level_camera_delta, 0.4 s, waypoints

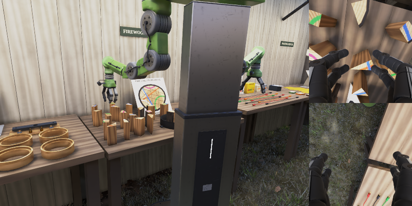R 698 232 1355, 0 100 0, -77 0 64, 126, tips 18 -74 147, 18 74 147, -18 74 147, -18 -74 147. L -304 319 1310, -1 100 -2, -69 0 72, 47, tips 18 31 146, 18 -32 146, -18 -32 146, -18 31 146. Base. Camera 484, 1 25 97, 100 -2 0

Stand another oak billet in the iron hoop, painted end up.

R500500500i500500500m500500500r500500500 L430517431502492499500t500500500i500500500m500500500r500500500 B500500500
